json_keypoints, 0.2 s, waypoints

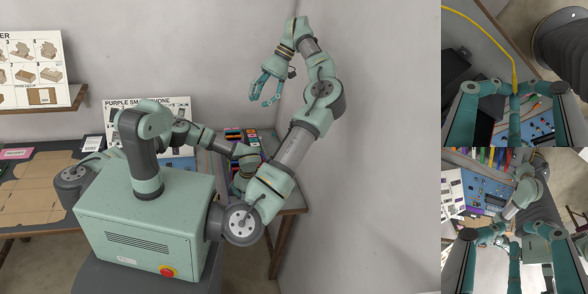R 487 -190 498, -35 37 -86, -93 -28 25, 35, tips 0 -25 147, 22 13 146, -22 13 146. L 413 -177 64, 2 5 -100, -99 -16 -2, 7, tips 0 12 132, 10 -6 132, -10 -5 132. Base. Camera -352 -247 1002, 74 16 -66, 23 -97 2
{"right": {"points": [528.2, -234.2, 601.1, 512.3, -182.4, 490.5, 461.0, -197.9, 504.5], "thumb": [0.0, -25.4, 146.6], "index": [22.4, 12.8, 146.2], "middle": [-22.4, 12.7, 146.3]}, "left": {"points": [410.9, -182.6, 183.6, 399.5, -179.3, 63.5, 426.3, -174.9, 64.1], "thumb": [0.0, 12.2, 132.1], "index": [9.8, -5.9, 131.7], "middle": [-9.8, -5.3, 131.5]}, "base": [0.0, 0.0, 0.000]}

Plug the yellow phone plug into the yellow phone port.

{"right": {"points": [528.1, -234.3, 601.1, 512.5, -182.4, 490.4, 460.7, -198.1, 504.5], "thumb": [0.0, -25.6, 146.7], "index": [22.7, 12.9, 146.4], "middle": [-23.0, 13.2, 146.2]}, "left": {"points": [412.3, -172.4, 240.3, 404.7, -174.0, 120.1, 424.2, -169.5, 120.5], "thumb": [0.0, 10.4, 130.7], "index": [7.8, -3.9, 130.7], "middle": [-7.8, -4.3, 130.5]}, "base": [0.1, 0.0, 0.000]}
